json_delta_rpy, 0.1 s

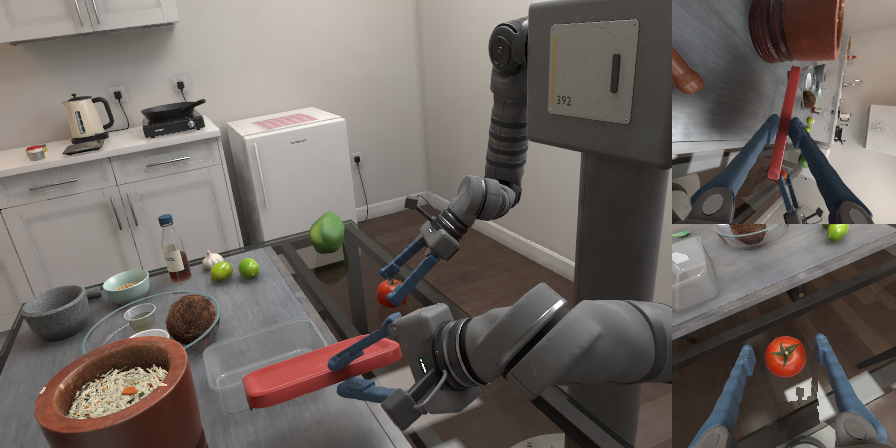R 436 -164 29, 70 -24 -67, -33 -94 0, 94. L 679 203 156, 45 -75 -48, 5 -51 86, 15. Camera 831 674 546, -30 -88 -37, -92 37 -13

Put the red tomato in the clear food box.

{"right": {"position": {"x": 1.1, "y": -0.4, "z": -5.0}}, "left": {"grip": 0.07}}
